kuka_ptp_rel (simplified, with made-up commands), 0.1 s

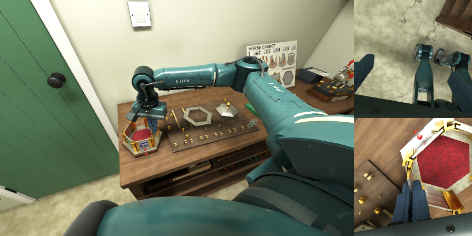R joints 87 36 -90 102 -92 90 -73, 450 -131 97, 0 -1 -100, 65 76 -1, 2. L joints -7 130 21 133 127 -71 47, 304 263 233, 1 0 -100, 0 -100 0, 110. Torso joints 369. Base. Head -29 43. Camera 101 -41 481, 63 -36 -69, -49 -87 0

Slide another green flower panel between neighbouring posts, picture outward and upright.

R: PTP_REL {A1 -0.22, A2 -0.01, A3 -0.12, A4 -0.03, A5 -0.22, A6 -0.20, A7 0.00}
R: GRIP(0.2)
